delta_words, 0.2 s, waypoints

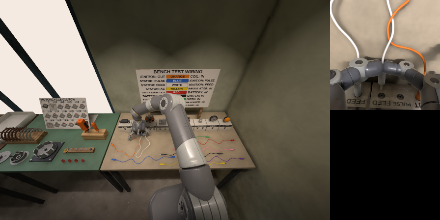R -215 874 610, -2 100 -5, -100 -2 -7, 0, tips 0 -14 158, 30 101 173, 0 6 161, -30 101 173. Base. Camera 907, 0 68 73, 100 0 0

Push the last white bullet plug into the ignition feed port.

R away 1 tipaway 0t500516490i500497501m500476483r500497502 B500500500
